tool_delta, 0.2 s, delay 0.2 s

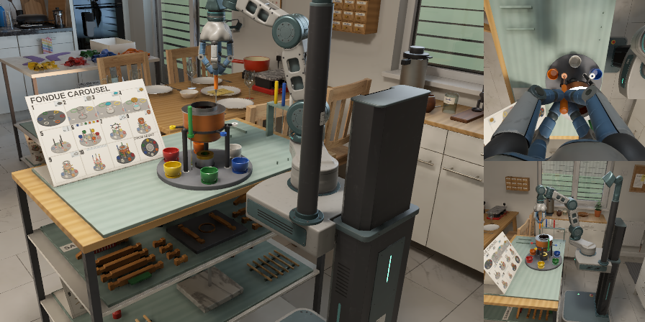R -83 330 1593, -1 100 1, -8 1 -100, 8, tips 0 -13 157, 12 0 157, 0 13 157, -14 0 157. Base. Camera 673, 0 39 92, 100 -1 0

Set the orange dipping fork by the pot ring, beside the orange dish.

R499501529500501500492t500511494i480500488m502481489r518500490 B500500500
